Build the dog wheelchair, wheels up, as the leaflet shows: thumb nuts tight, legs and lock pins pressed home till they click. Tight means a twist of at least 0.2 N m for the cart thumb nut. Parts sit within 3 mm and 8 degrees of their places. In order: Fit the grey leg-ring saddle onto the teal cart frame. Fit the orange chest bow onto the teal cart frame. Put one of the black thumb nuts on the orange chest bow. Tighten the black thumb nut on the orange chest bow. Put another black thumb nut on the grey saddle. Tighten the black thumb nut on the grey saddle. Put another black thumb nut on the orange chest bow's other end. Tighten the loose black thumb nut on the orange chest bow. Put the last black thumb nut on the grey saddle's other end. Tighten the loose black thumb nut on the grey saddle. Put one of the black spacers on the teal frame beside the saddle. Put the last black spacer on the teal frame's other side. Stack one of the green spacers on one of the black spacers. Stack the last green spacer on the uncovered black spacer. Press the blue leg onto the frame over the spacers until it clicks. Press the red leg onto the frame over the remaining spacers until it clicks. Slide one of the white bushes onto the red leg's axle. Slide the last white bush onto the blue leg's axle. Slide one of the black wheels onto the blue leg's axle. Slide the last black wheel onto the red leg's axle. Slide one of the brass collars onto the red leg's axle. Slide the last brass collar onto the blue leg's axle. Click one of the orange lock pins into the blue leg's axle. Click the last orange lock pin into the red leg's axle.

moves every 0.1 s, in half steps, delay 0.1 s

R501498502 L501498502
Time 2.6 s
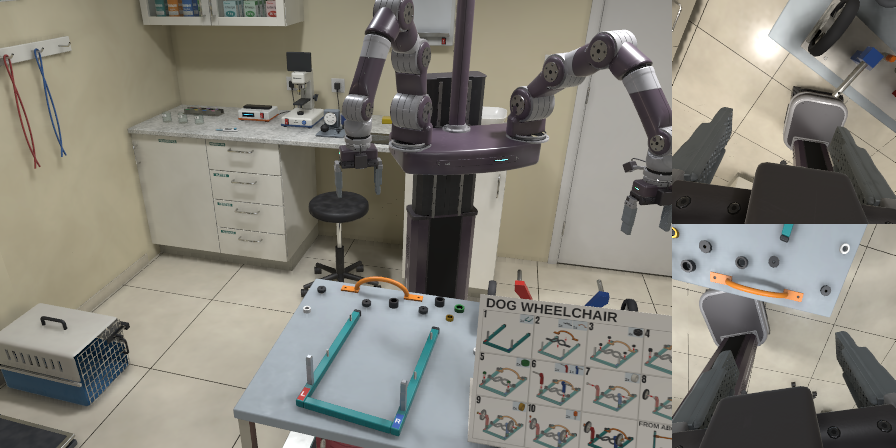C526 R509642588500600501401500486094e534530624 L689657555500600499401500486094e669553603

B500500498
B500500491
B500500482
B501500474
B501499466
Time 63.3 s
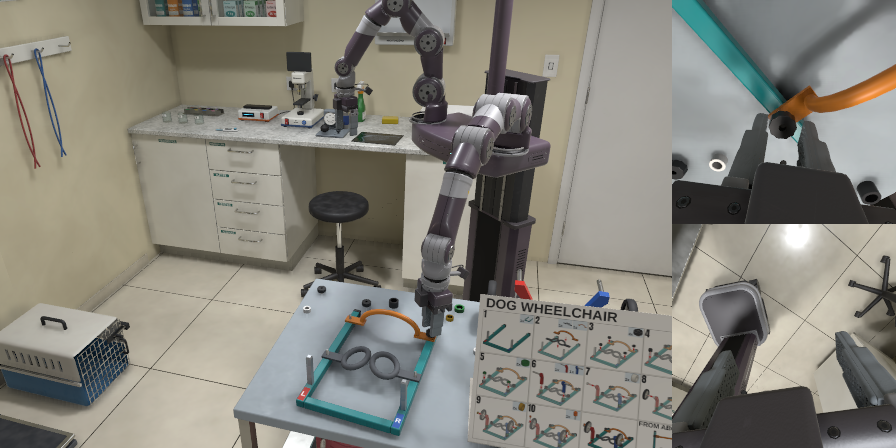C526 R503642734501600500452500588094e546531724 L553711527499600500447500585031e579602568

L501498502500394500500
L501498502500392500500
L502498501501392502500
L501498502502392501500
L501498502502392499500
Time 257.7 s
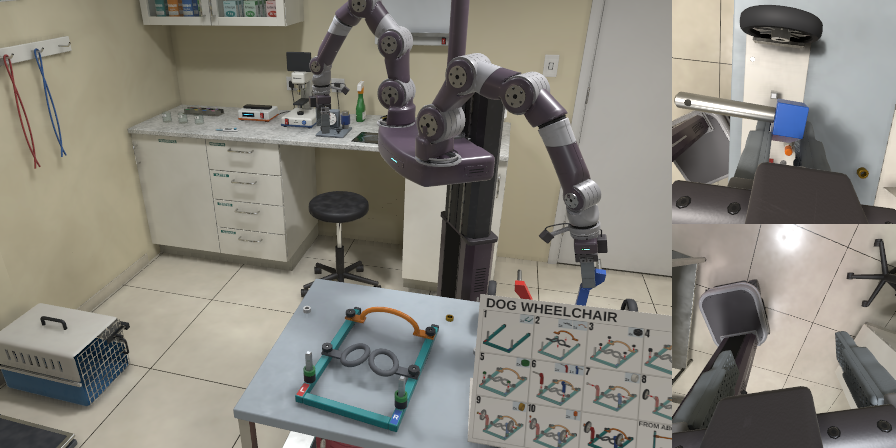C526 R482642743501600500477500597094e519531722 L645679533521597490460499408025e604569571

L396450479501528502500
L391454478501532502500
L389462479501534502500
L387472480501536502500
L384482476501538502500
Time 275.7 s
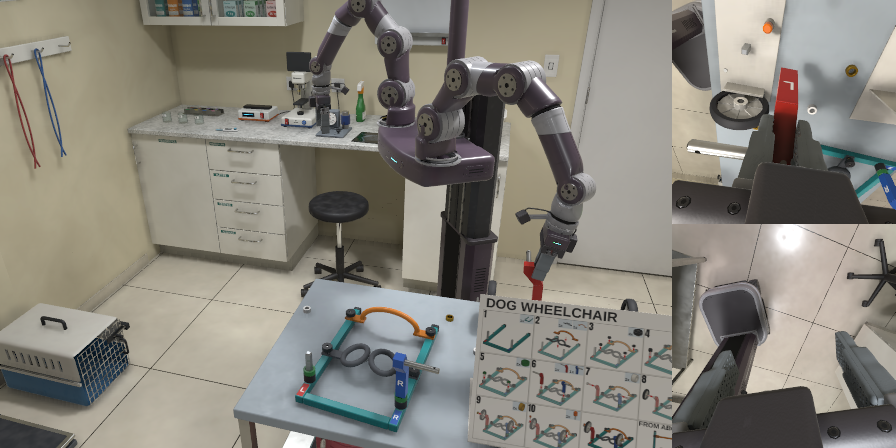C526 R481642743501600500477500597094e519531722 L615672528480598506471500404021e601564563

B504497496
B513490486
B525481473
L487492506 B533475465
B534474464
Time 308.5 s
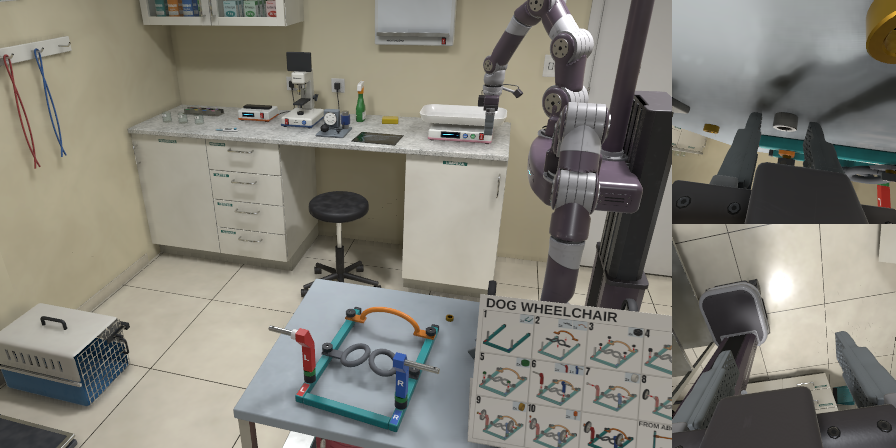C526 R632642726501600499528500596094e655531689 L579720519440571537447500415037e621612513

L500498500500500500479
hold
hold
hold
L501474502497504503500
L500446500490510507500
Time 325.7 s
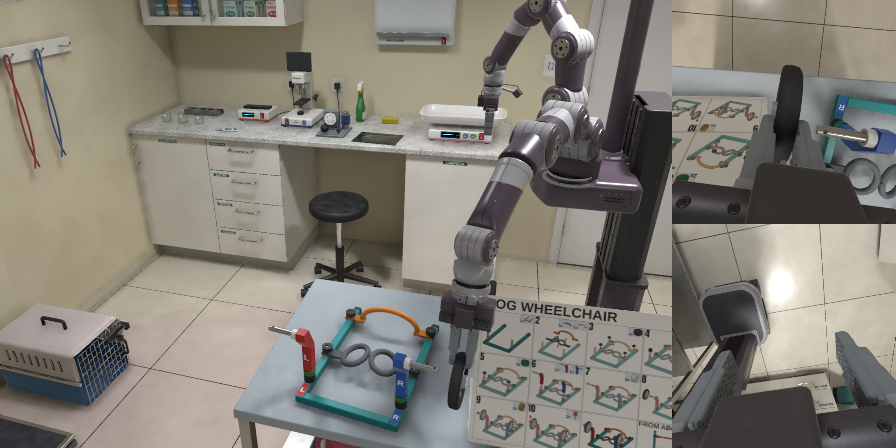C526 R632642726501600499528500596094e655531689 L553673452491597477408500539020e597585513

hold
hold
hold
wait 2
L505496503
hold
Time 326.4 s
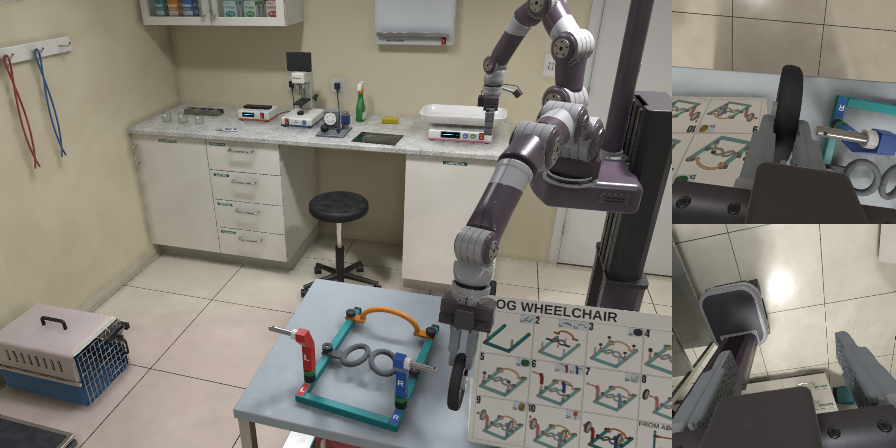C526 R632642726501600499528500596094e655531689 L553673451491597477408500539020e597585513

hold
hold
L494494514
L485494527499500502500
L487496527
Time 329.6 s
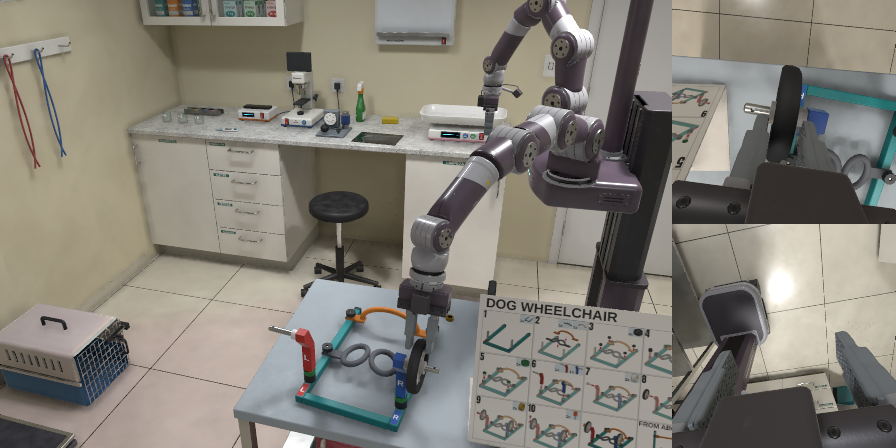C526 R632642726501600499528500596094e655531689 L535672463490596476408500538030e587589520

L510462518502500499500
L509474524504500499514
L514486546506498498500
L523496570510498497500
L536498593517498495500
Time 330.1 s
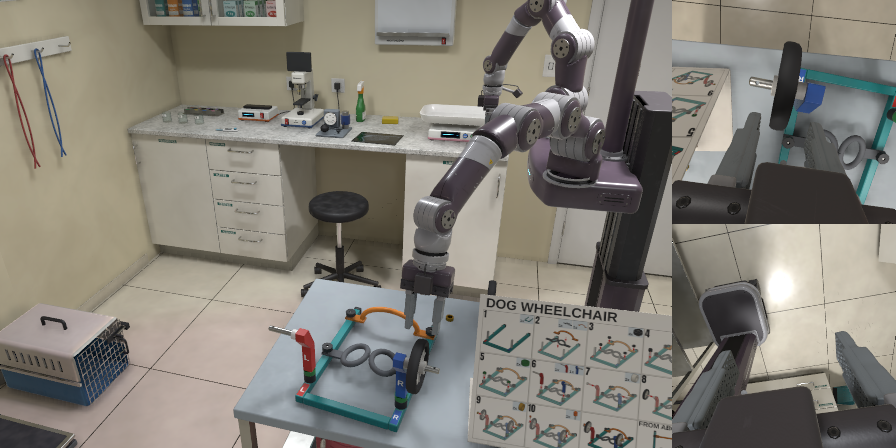C526 R632642726501600500528500596094e655531689 L538665473491597480407499537044e589575525

L549496606523498493500
L560496609524498491500
L570498606528496489500
L578500600530496489500
L583502594532496488500
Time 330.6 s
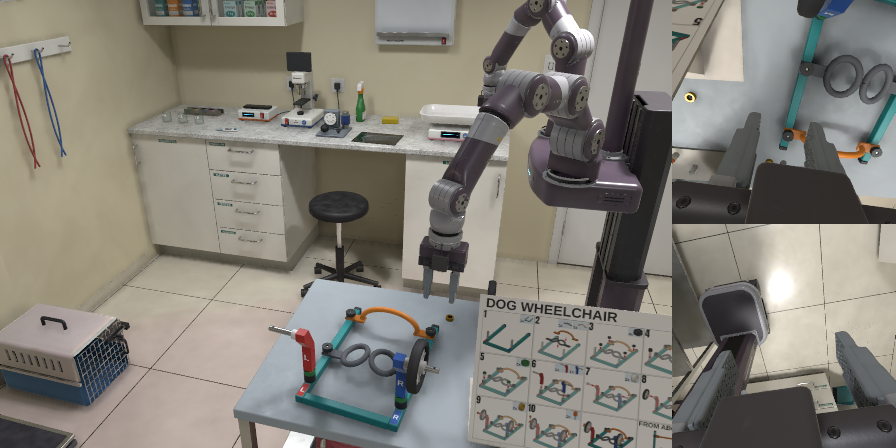C526 R632642726501600499528500596094e655531689 L554665502499600502406498534044e594561533

L585510589534496488500
L585520589534496488500
L582532586532496488500
L579542581530496489500
L574554578528496489500
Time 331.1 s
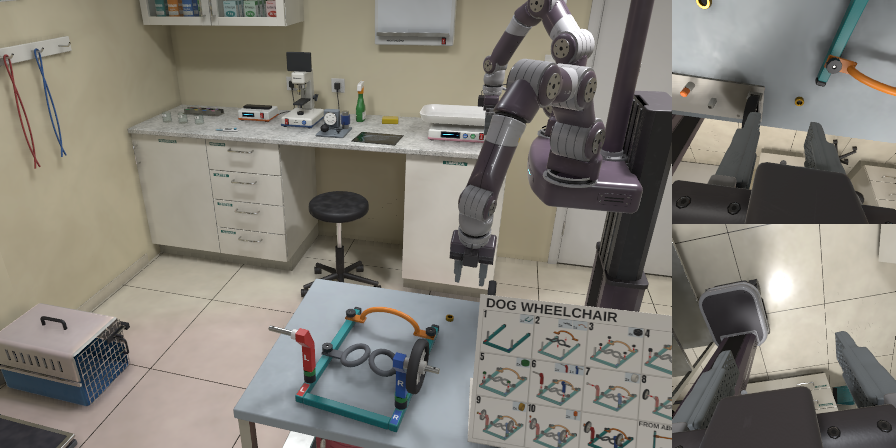C526 R632642726501600499528500596094e655531689 L574671523507596527405499531044e599558533

L568560574526498490500
L561556563520498492500
L553550553515498493500
L539536538511498495500
L524522524
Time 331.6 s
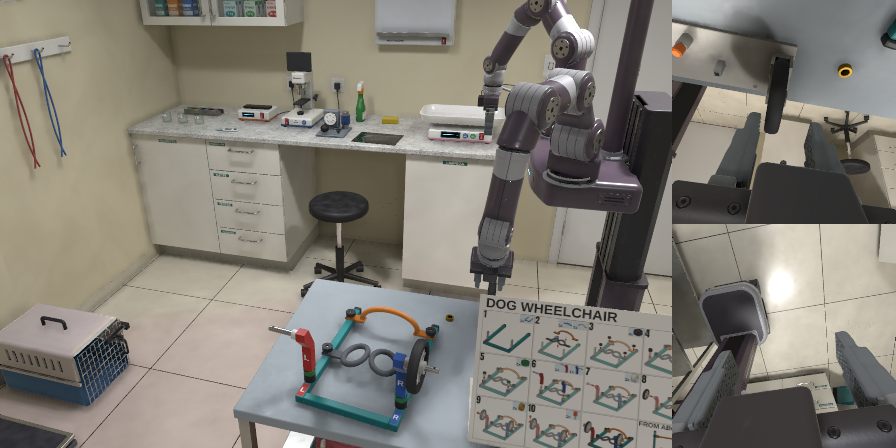C526 R632642726501600499528500596094e655531689 L591687541514588546404500529044e598569529

L515510514502500499500
L509504508
L505502503
hold
hold
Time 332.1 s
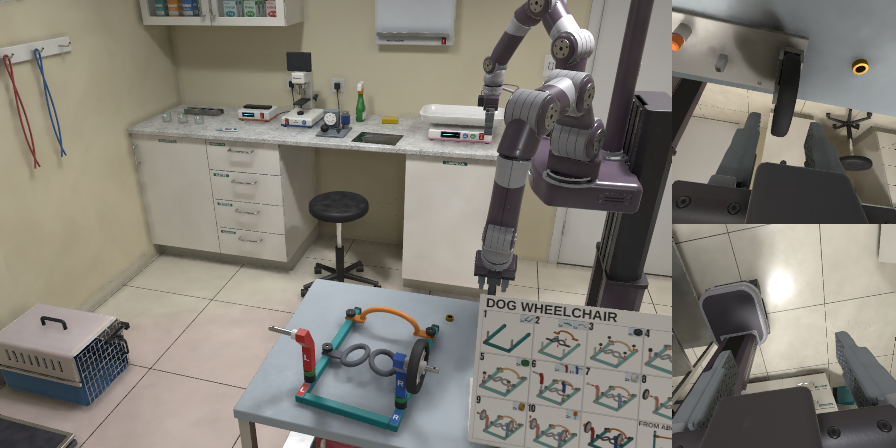C526 R632642726501600499528500596094e655531689 L593689543514587547404501528044e598572528

hold
hold
hold
L499500498
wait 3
L504512507502500501500
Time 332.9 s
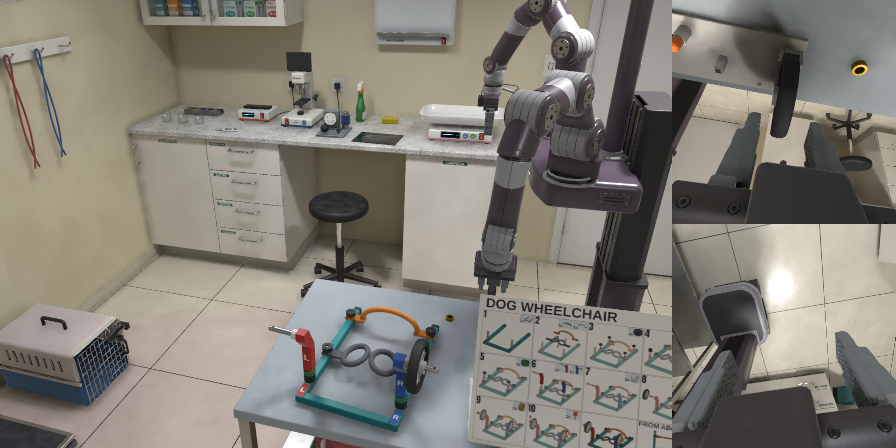C526 R632642726501600499528500596094e655531689 L593690543514587547404501528044e597573528

L507526515
L507528515
L507524515
L507522515
L506520513
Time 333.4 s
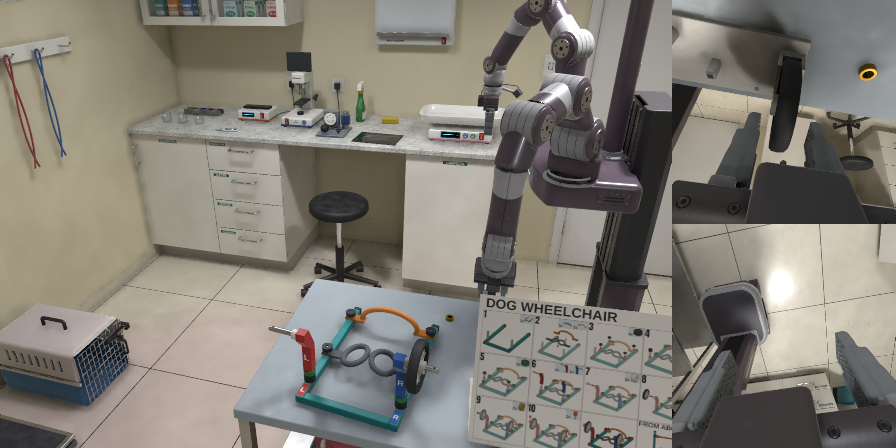C526 R632642726501600499528500596094e655531689 L594697547514586548404500528044e596579528

L505516511
L504512507
L501506504
L501500502501500502500
hold
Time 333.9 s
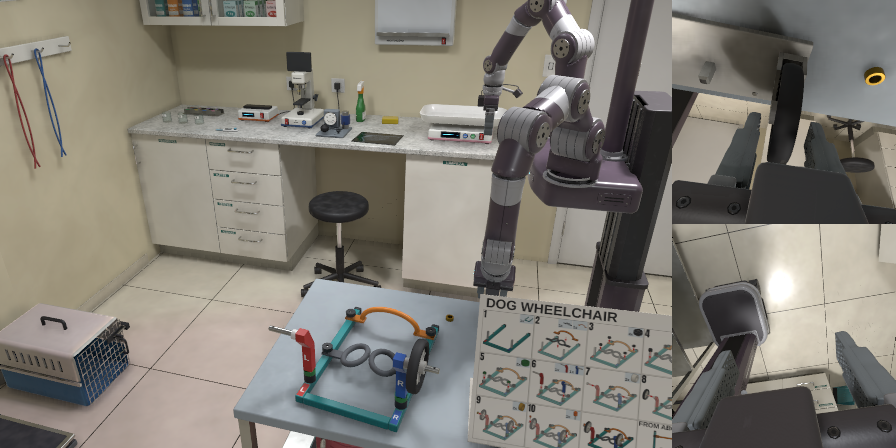C526 R632642726501600499528500596094e655531689 L595700549514586548404500528044e595582528

L502498499500500500460
L502498499500500500460
L500498500500500500460
L500498500500500500481
hold
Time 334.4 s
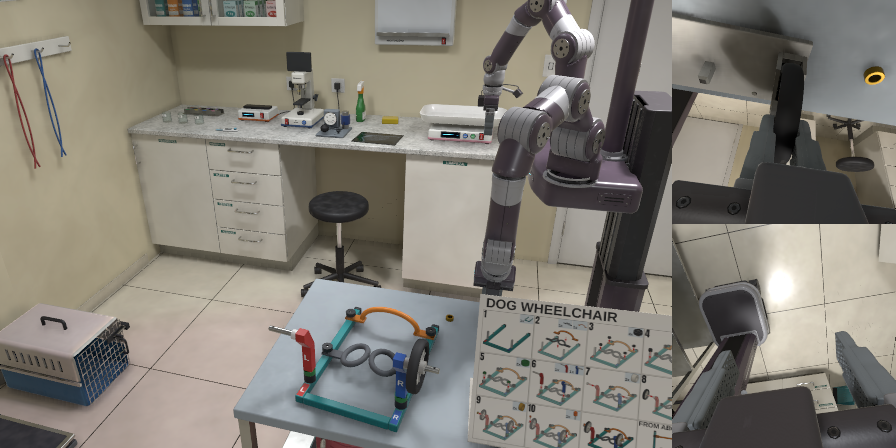C526 R632642726501600499528500596094e655531689 L595700549514586549404499528020e595582528

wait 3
L502478501
L502456499498500501500
L501440498497502503500
L500430492495502506500
L495424470488504510500
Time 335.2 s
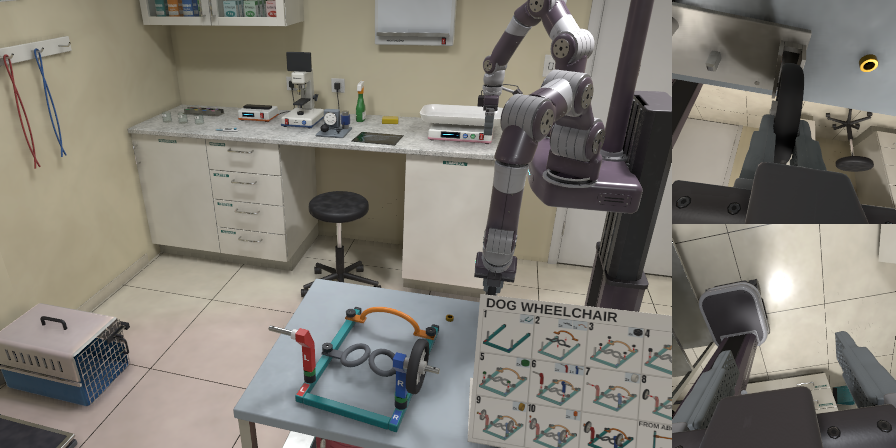C526 R632642726501600499528500596094e655531689 L594692548513587547404498529020e597573530

L489422449483508512500
L485420436477510515500
L485420429472512517500
L484418425466514519500
L483416424463514517500
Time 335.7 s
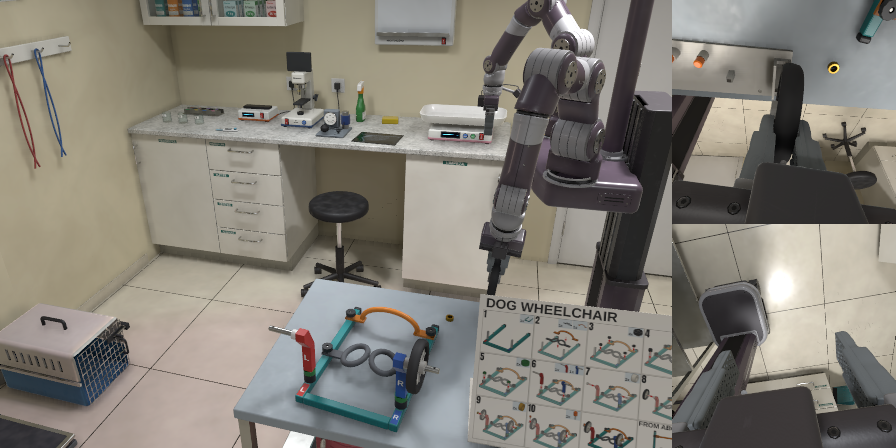C526 R632642726501600499528500596094e655531689 L591668532502597525408492538020e611547539

L481414424463514515500
L481414424465514515500
L483414424466514512500
L483416424467512510500
L484424432471508507500
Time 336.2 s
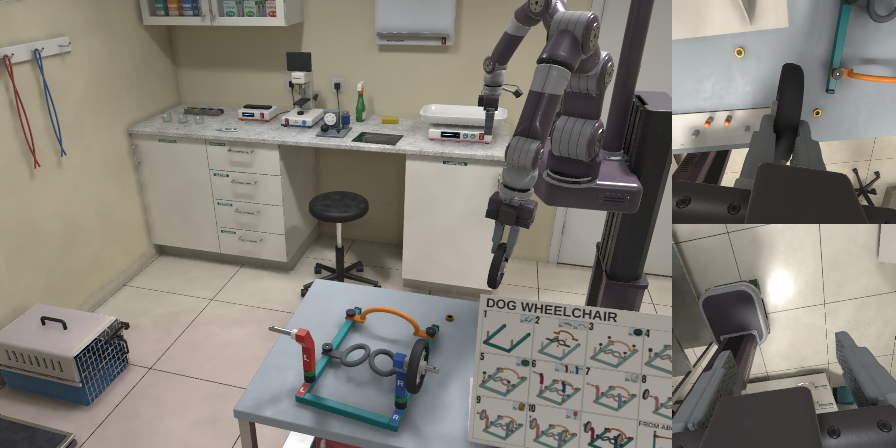C526 R632642726501600499528500596094e655531689 L586644511489599493415494552020e623534550

L488436445478506504500
L492452461486504502500
L494470475492504500500
L496482487
L500490492498500501500
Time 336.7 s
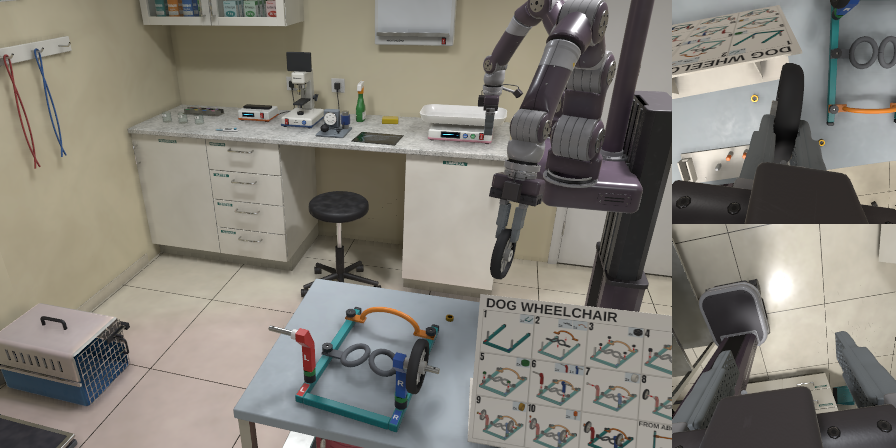C526 R632642726501600499528500596094e655531689 L583632500485597479418500557020e626531553

L501494496
hold
hold
hold
B501500500
B506499501
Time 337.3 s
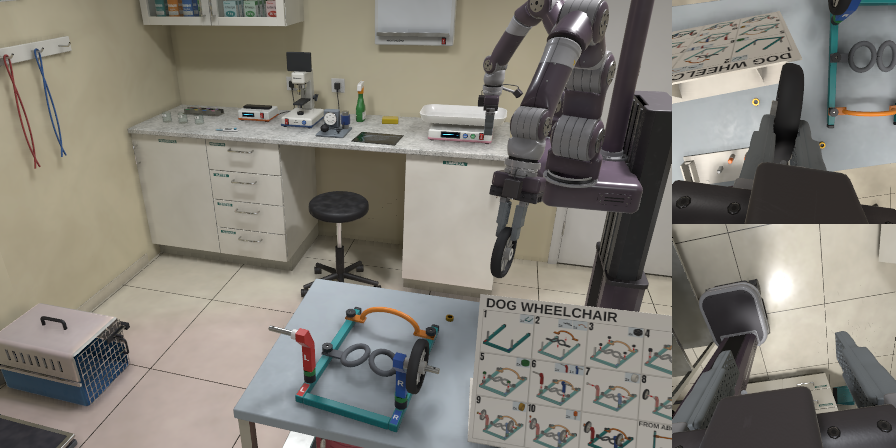C526 R632642726501600499528500596094e655531689 L583630499485597479418500557020e626531553

B512498502
B518497503
B525496504
B531495505
B536495506
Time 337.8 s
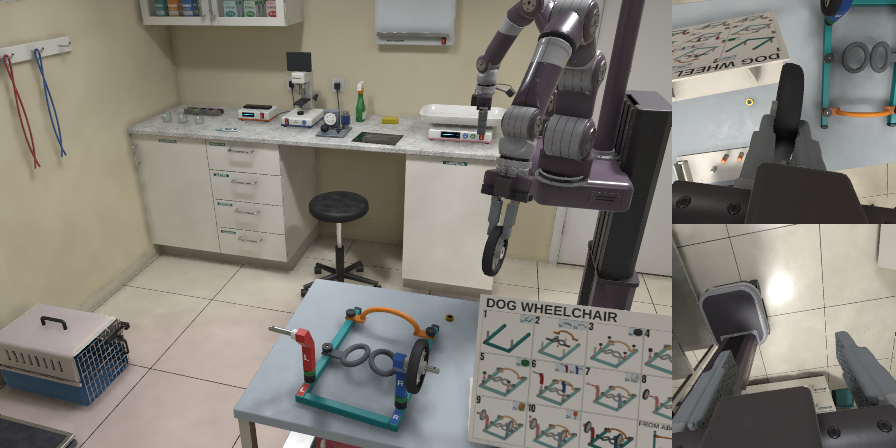C526 R622642730500600500527500596094e643531694 L576630502485597479417500556020e617531557

B541494507
B546493508
B550492509
B555491509
B560491510
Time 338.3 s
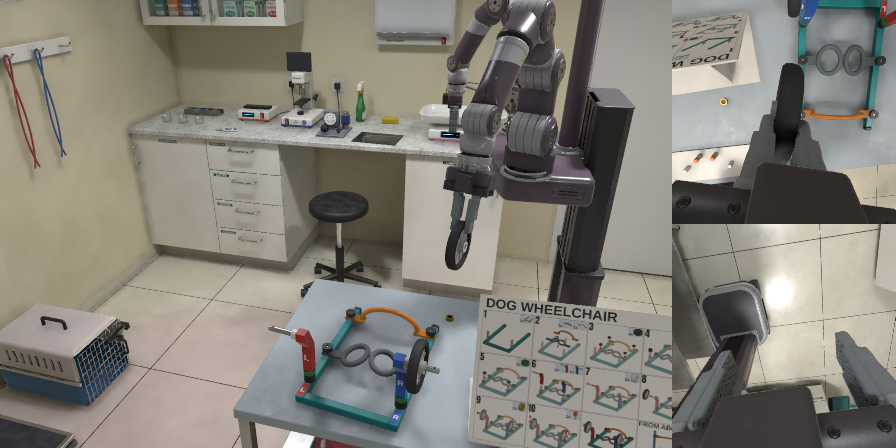C526 R599642738501600500524500597094e623531701 L559630509486597478416500554020e600531564

B562491510
B565490511
B566490511
B568490511
B569490512
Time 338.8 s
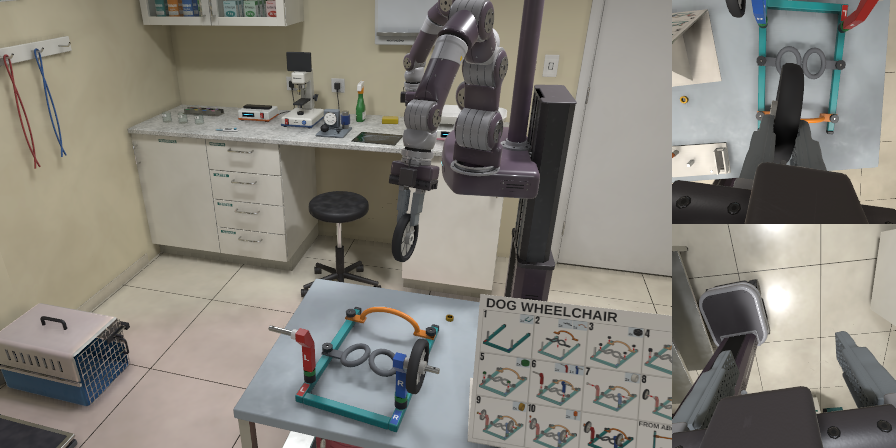C526 R562642749501600499520500598094e587531714 L531630519487597478413500550020e570531576

B570489512
B570489511
B568490511
B568490512
B565490511
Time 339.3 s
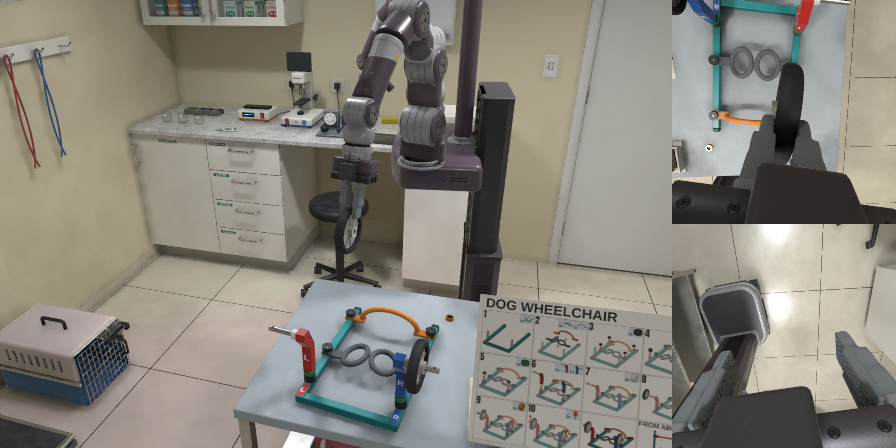C526 R516642761501600499515500599094e540531728 L496630530488597477411500546020e529531589

B564490511
B560491510
B557492509
B553492509
B549492508
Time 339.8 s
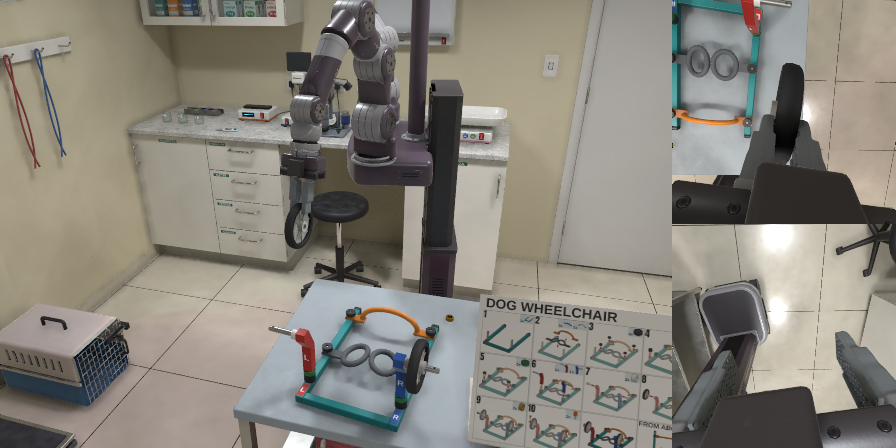C526 R482642768501600499512500599094e511531735 L471630536489597476410500543020e505531596

B543493507
B538495507
B533495506
B527496504
B521497503
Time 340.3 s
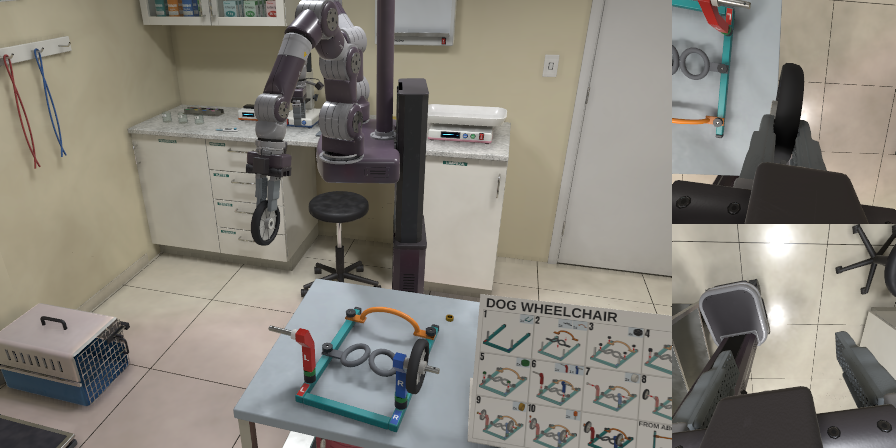C526 R456642773501600499509500600094e487531740 L452630540490597476408500540020e484531601

B516497503
B509498502
hold
hold
hold
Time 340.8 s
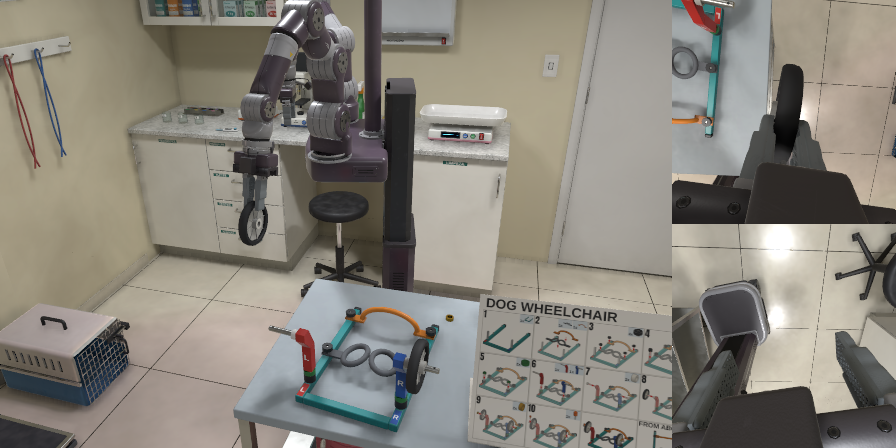C526 R448642774501600499508500600094e479531742 L445630542490597476408500539020e478531603

hold
hold
hold
hold
hold
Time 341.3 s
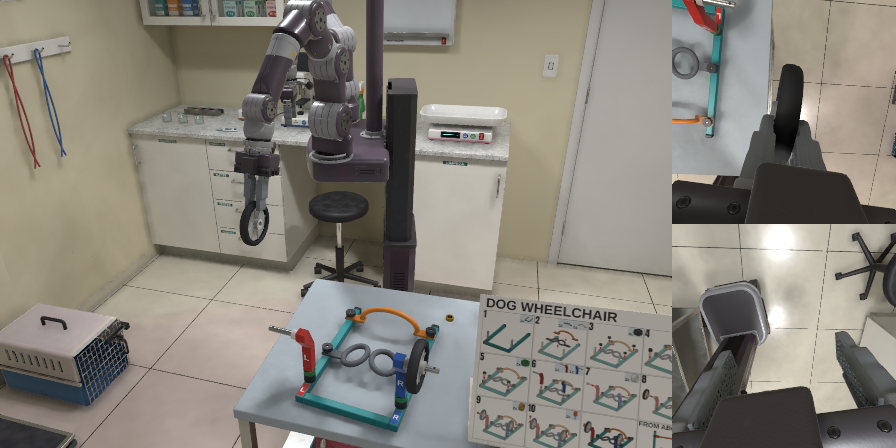C526 R449642774501600500508500600094e479531742 L446630542490597476408500539020e478531603

hold
L503514482
L501534462
L501556439
L501570420
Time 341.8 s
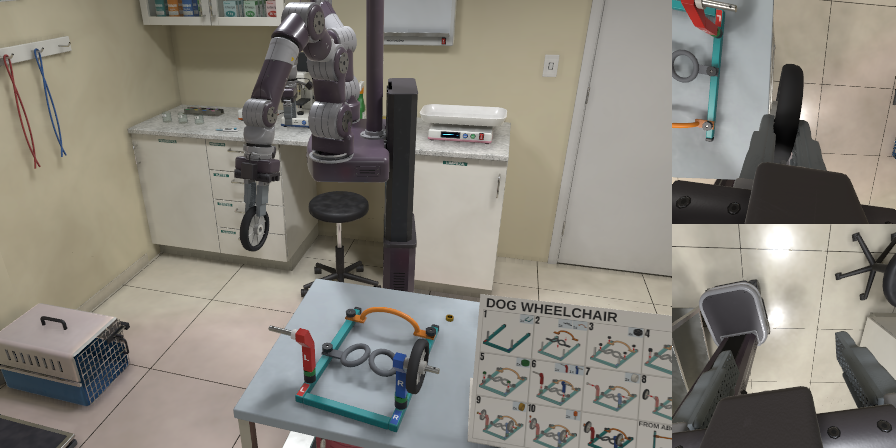C526 R449642774501600499508501600094e479531742 L446636536490597477408500539020e475536593

L501578414
L503580411
L503578413498498501500
L504576415
L503572420
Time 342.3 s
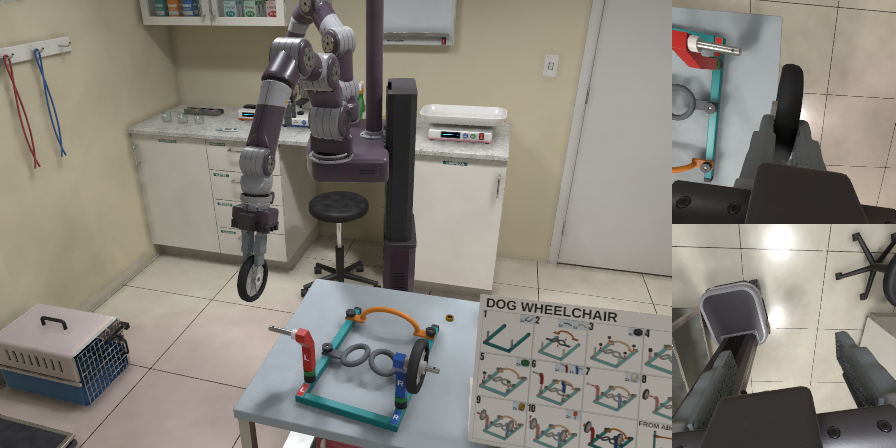C526 R449642774501600499508500600094e479531742 L447658512490597478408500539020e470556570

L501564429
L503546449
L503526468
L501514483
L500504492
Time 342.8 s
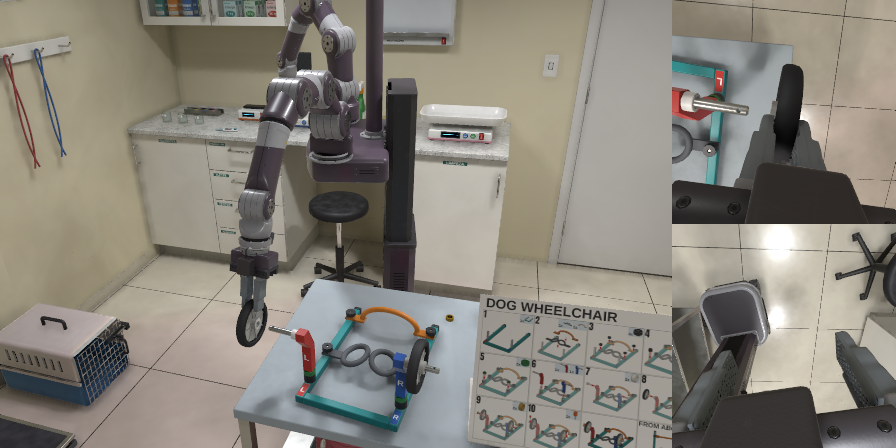C526 R449642774501600500508500600094e479531742 L447672497490597477408500539020e469571560

L501500496
hold
hold
hold
hold
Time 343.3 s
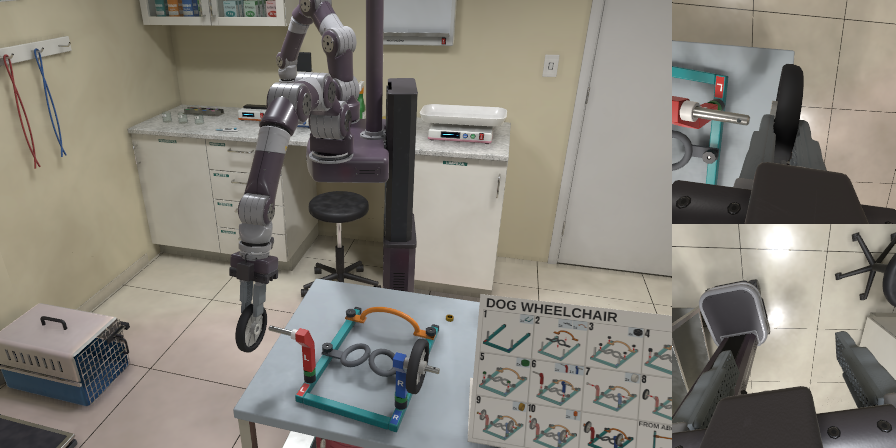C526 R449642774501600500508500600094e479531742 L447673496490597477408500539020e469572560

hold
L501494504
L502494506
hold
hold
L501498502
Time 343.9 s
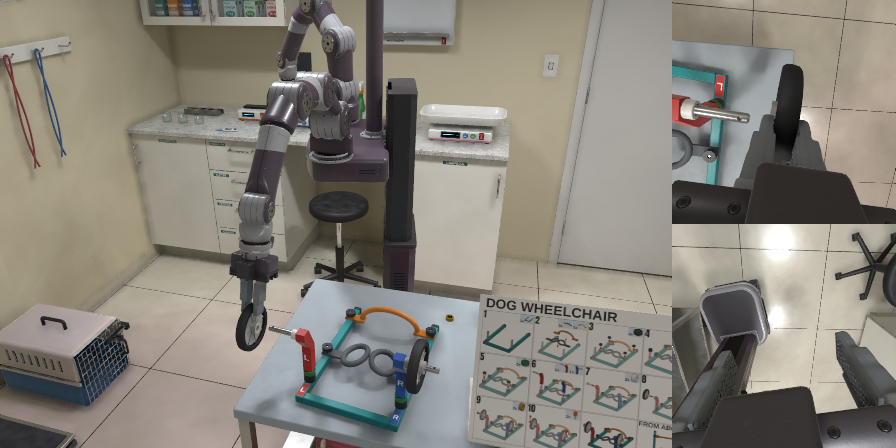C526 R449642774501600500508500600094e479531742 L447673496490597477408500539020e469571560

hold
L507498504
L521498508
L526498511498498501500
L521498508
L514498504
L511498501
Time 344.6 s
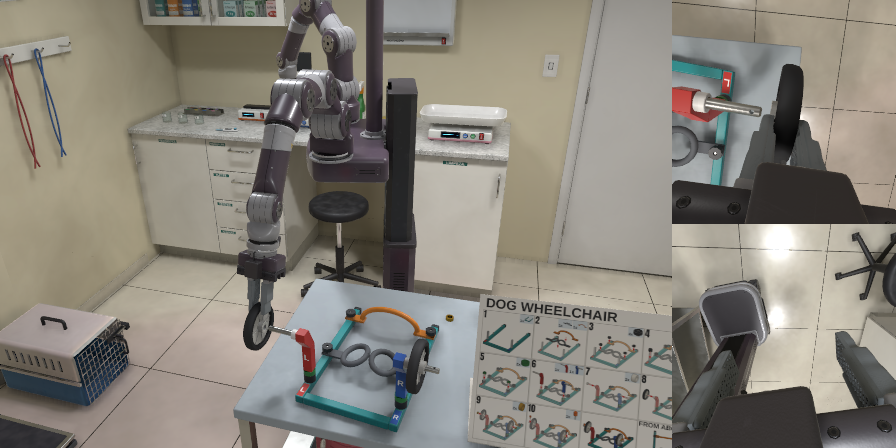C526 R449642774501600500508500600094e479531742 L451673498490596476407500538020e471570560

L510496497
L511496497
L512496498
L510498499
L506498500
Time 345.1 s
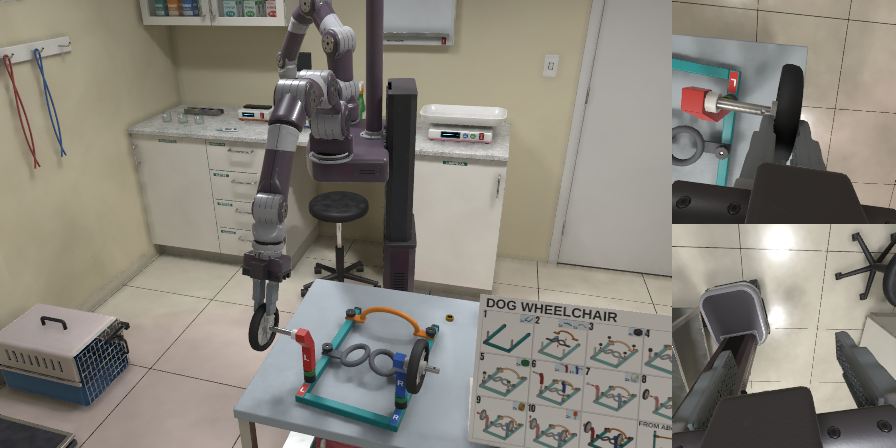C526 R449642774501600500508500600094e479531742 L454673497490597476407500538020e473570560

hold
hold
L519496494501500502500
L540496486
L551496481
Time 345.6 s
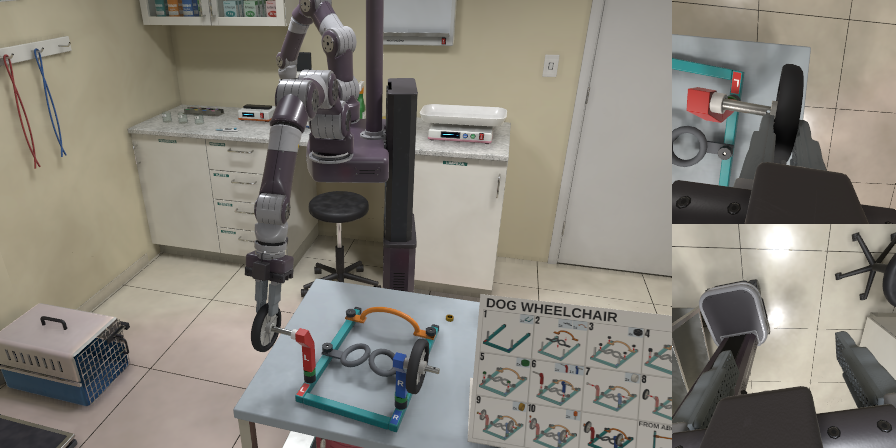C526 R449642774501600500508500600094e479531742 L458673495489597476407499538020e476570559

L551496483
L536496487
L519496494
L508496500
L502498501500500500510
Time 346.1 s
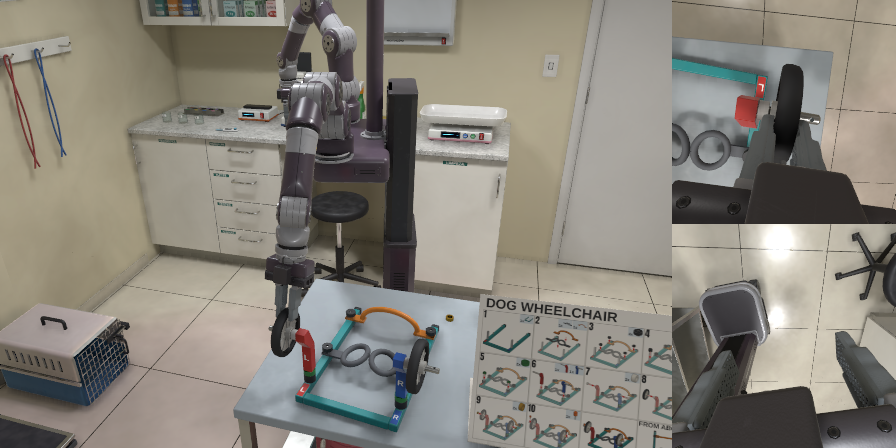C526 R449642774501600500508500600094e479531742 L467673491489597476407499538020e481572557

hold
hold
hold
L501494504
L502474508
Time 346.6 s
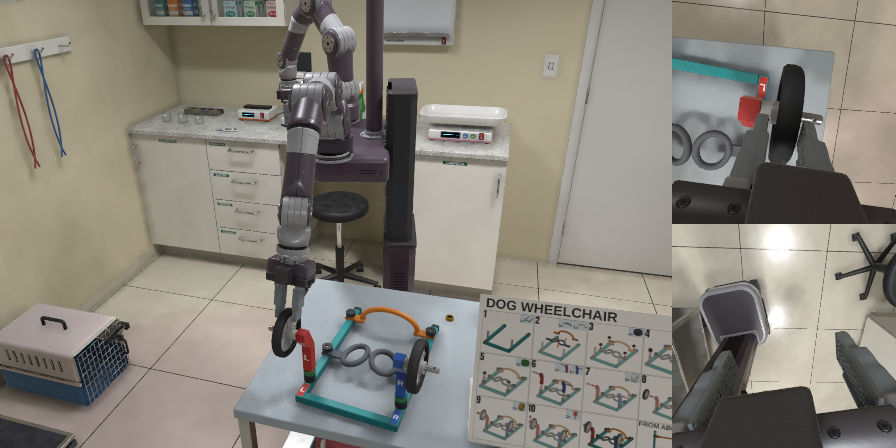C526 R449642774501600500508500600094e479531742 L468673491489597476407499538030e481572557

L504456513500502500512
L510448520499504496500
L520456523498504494500
L535480527497508490500
L552508533498510486500
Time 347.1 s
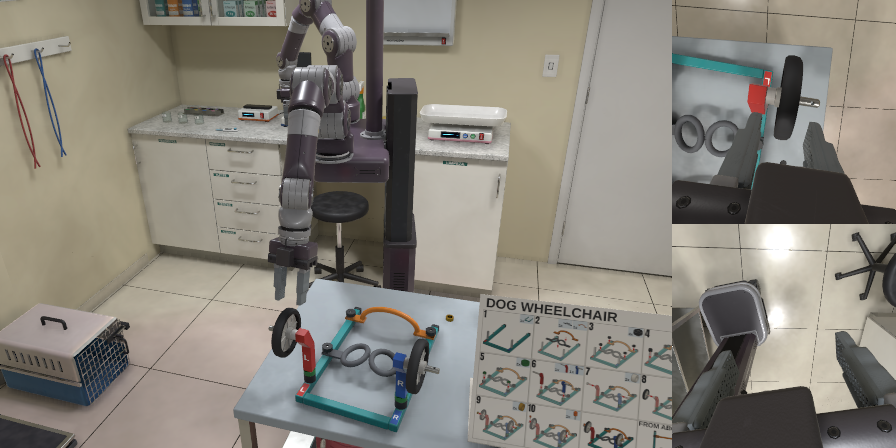C526 R449642774501600500508500600094e479531742 L470663495491596475408501540042e482563562

L573528541496516480500
L588542549496520472500
L590544550497522468500
L586540551498524467500
L589540553503526461500
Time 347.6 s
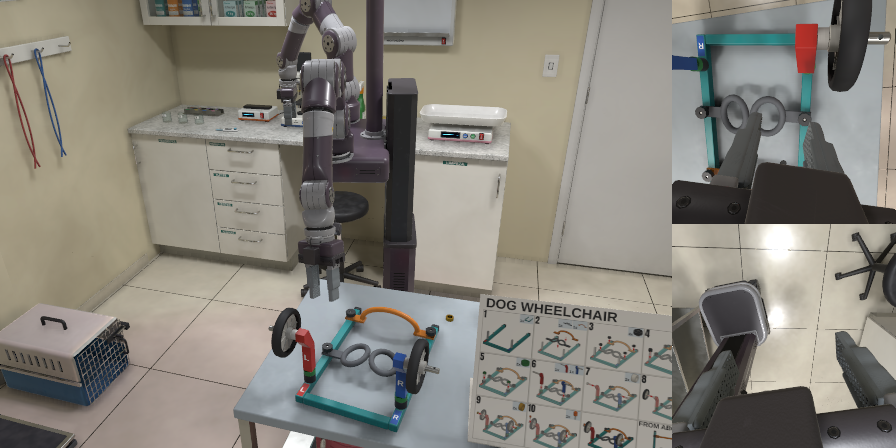C526 R449642774501600500508500600094e479531742 L492672507509596472420524556042e489562566

L593542551506528458500
L595542553510528455500
L598544556513528454500
L600544556517528453500
L600542556522528454500
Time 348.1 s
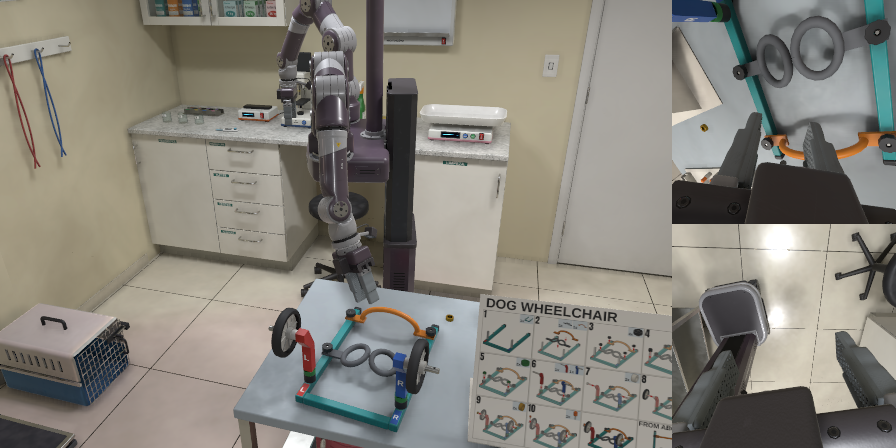C526 R449642774501600500508500600094e479531742 L515683520534590474448541575042e493572572

L599542558528526454500
L598544560530524455500
L597544559532522459500
L596542557535520462500
L595542559536516466500
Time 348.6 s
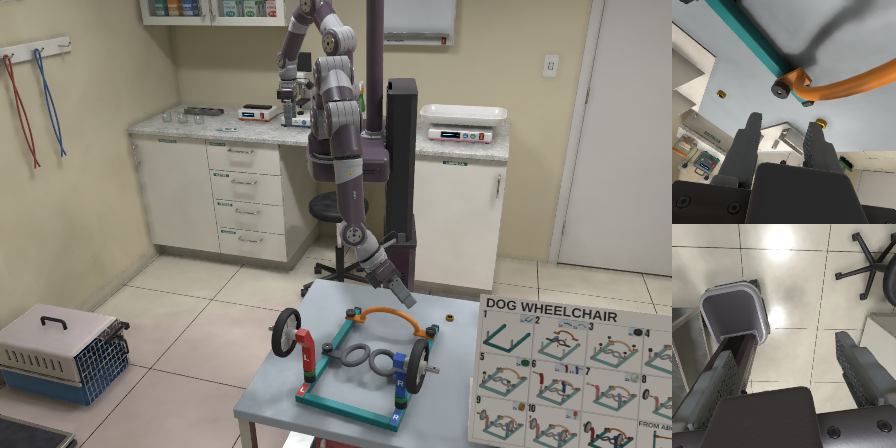C526 R449642774501600499508500600094e479531742 L545697538565575486488529595042e503592571

L591540558533514471500
L583536554529510479500
L572532545522506483500
L552524534515504487500
L532514522508504493500
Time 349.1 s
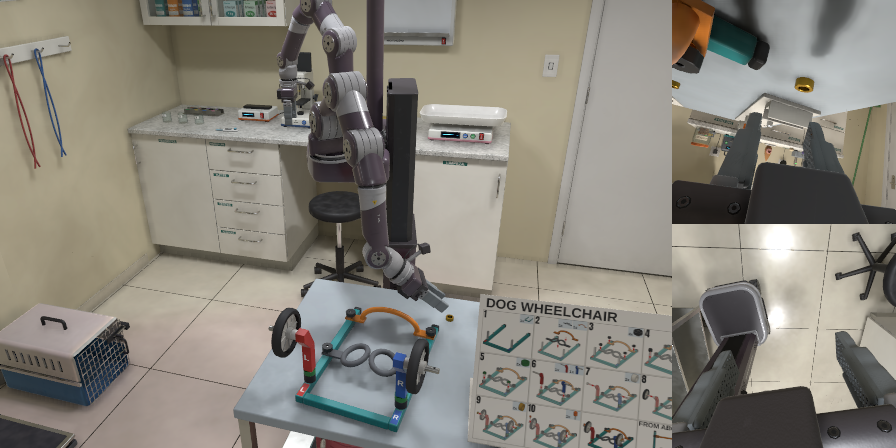C526 R449642774501600499508500600094e479531742 L566707551577563497500504600042e513605572

L516506512505502496500
L508502506
L504502505
hold
hold
